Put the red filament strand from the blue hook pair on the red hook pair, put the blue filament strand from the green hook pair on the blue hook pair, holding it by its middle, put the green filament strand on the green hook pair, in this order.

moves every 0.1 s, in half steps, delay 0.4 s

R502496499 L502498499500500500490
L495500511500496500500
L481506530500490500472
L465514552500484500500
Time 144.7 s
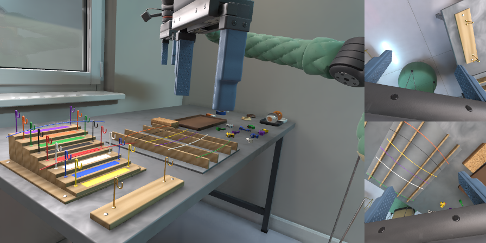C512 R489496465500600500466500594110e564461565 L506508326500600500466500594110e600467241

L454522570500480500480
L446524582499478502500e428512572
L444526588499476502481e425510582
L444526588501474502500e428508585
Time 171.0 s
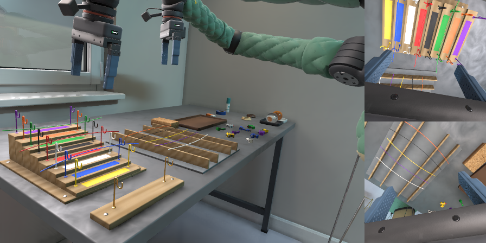C512 R490496465500600500466500594110e564460565 L450510396486599508419484556110e555468310

L502496499
hold
hold
L502496499
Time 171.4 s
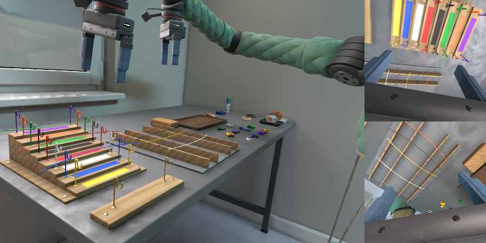C512 R489497465500600500466500594110e564460565 L455507395487599509418484556110e557466305

hold
hold
hold
hold
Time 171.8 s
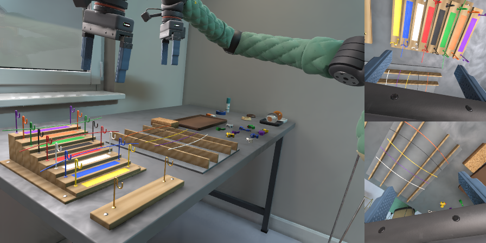C512 R489496465500600500466500594110e564460565 L455507395487599509418484556110e557466305

hold
hold
hold
hold
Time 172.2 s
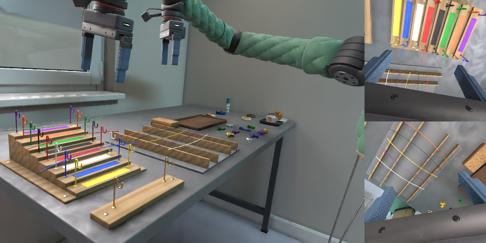C512 R489497465500600500466500594110e564460565 L455507395487599509418484556110e557466305

done
